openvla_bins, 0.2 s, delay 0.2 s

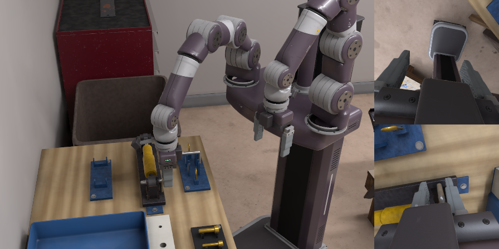R -61 168 1497, 1 84 54, 15 53 -83, 32. L 246 56 1415, 0 84 54, -63 -42 66, 94. Camera 997, 0 -84 -54

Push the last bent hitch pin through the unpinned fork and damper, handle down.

154 104 159 129 127 125 96 128 128 128 128 128 128 255
